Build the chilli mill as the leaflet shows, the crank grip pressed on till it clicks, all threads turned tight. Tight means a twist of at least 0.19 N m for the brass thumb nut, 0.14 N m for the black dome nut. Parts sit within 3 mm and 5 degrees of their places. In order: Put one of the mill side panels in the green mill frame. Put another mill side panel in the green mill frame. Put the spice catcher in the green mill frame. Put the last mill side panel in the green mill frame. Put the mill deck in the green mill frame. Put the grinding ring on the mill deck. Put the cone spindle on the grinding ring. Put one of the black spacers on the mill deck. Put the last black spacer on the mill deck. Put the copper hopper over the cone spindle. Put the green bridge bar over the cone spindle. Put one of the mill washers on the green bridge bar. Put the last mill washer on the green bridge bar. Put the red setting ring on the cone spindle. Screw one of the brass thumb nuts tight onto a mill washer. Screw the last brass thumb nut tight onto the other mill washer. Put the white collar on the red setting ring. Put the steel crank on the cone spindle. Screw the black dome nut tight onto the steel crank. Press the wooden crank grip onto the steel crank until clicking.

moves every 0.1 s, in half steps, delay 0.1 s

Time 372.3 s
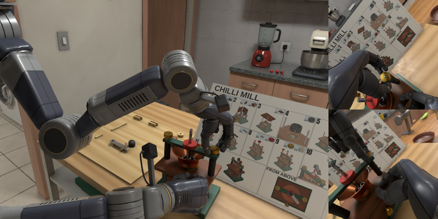C523 R519601374514541590599499485000t519534624i517555624m506544573r490540564l479540558e411588313 L532583380500600500416500445028t515475624i524432625m506431625r490460566l478461560e444572372

Lt500496500i500504500m500504500
Li500505500
L501498502500502500500t500496500i500505500m500505500
L501498502500508500500t500496500i500505500m500505500
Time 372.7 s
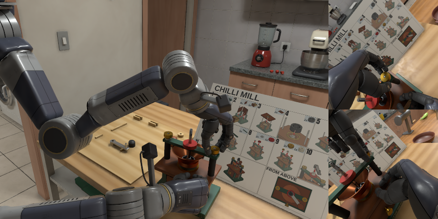C523 R519601374514541590599499485000t519534624i517555624m506544573r490540564l479540558e411588313 L532582380500600500417500445023t515472624i524435625m506434625r490460566l478461560e444572372

L500500500500524500500t500501500i500505500m500505500
L498500501500538500500i500501500m500505500
L498500501500544500500t500492498i499504499m500502499
L497500499500546500500t501479494i498510496m500507496r500500497l501500498e496508509
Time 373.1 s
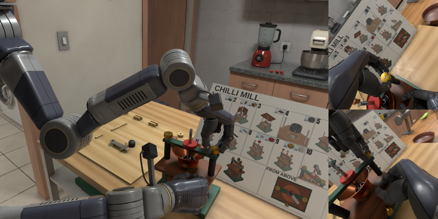C523 R519601374514541590599499485000t519534624i517555624m506544573r490540564l479540558e411588313 L533582381500600500409500459020t515473624i524437626m506439626r490460566l478461560e443573373

L499500498500548500500t503469488i497516494m499512493
L499500498500548500500t503468487i497518493m499514493r500500497l501500497
L499498498500546500500i497518493r500500497
L501498497500544500500t499470487i497519493r500500497l500500498
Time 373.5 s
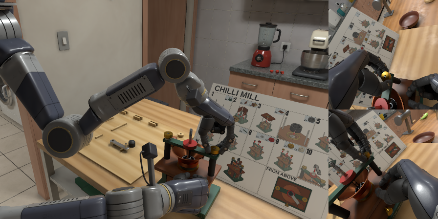C523 R519601374514541590599499485000t519534624i517555624m506544573r490540564l479540558e411588313 L532583381499600500400499494014t518468624i523438625m505441624r490460563l479461557e443574377

L501498497499528498500r500500497l500500498
L500498496t495470487m501510495r500500497l500500498
hold
Lt493470486i498520492r500499497l500499498
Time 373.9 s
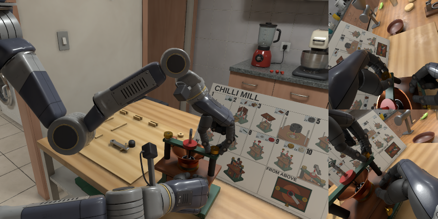C523 R519601374514541590599499485000t519534624i517555624m506544573r490540564l479540558e411588313 L533583381500600500401500515013t522468624i523437626m505443624r490460560l479460555e444574379

L499500498
hold
Lt491470486r500499499l500499498
hold
